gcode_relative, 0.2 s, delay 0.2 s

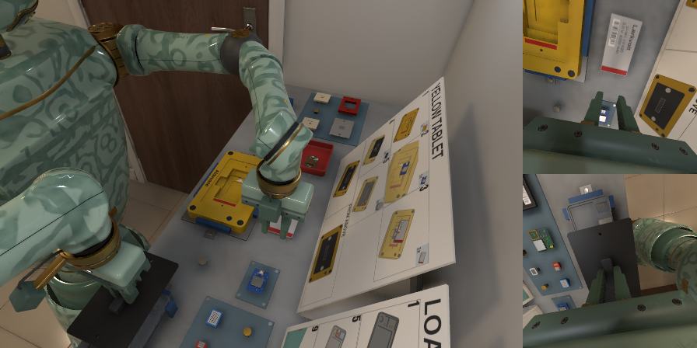R 369 -179 86, 0 0 -100, -100 5 0, 15. L 555 17 70, -2 -1 -100, 100 -6 -1, 25. Camera 646 -330 565, -23 68 -70, 95 31 -1

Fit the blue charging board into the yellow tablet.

T1 G91 G1 X0.0 Y0.0 Z0.0 A0.0 B0.0 C0.0 S6.6
T2 G91 G1 X-1.9 Y-30.9 Z-7.4 A-0.1 B0.2 C0.0 S25.3
